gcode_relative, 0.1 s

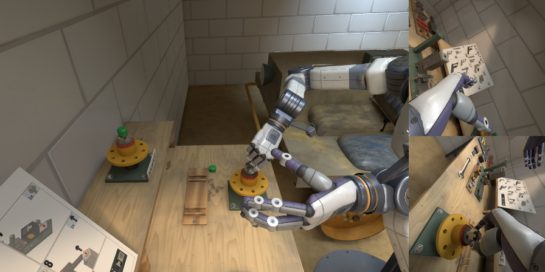R 533 -92 135, 52 -12 -85, 26 97 2, 13, tips 15 28 124, 15 67 125, 7 45 62, -10 42 56, -22 42 51. L 566 207 370, 86 -49 15, -51 -84 15, 96, tips 15 12 123, 21 -106 124, 4 -106 125, -13 -107 122, -28 -104 102. Base. Camera 647 511 658, 4 -83 -56, -100 -2 -4

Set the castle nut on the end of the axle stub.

T1 G91 G1 X0.0 Y0.0 Z0.0 A0.0 B0.0 C0.0 S0.0
T1 M100 (thumb) -0.4 -11.2 3.4
T1 M100 (index) -1.5 9.7 3.3
